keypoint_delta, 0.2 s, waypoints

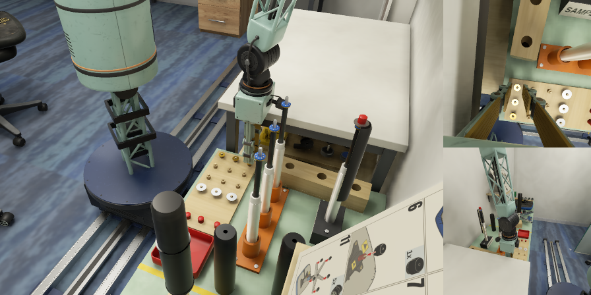R 95 735 826, 0 100 0, -39 0 -92, 32. Base. Camera 799, 0 65 76, 100 0 0

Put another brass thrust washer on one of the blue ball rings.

R499507500501500500501500500 B500500500
